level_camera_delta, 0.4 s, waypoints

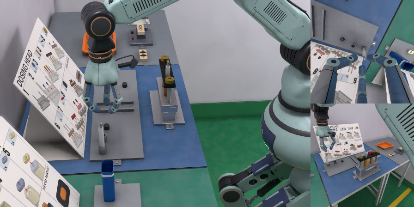R -133 655 943, 1 100 0, -10 1 -100, 27, tips 0 -22 147, 19 11 146, -19 10 147. Camera 811, 0 56 83, 100 -1 0

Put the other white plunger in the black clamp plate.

R487521486499495501501t500500500i500500500m500500500
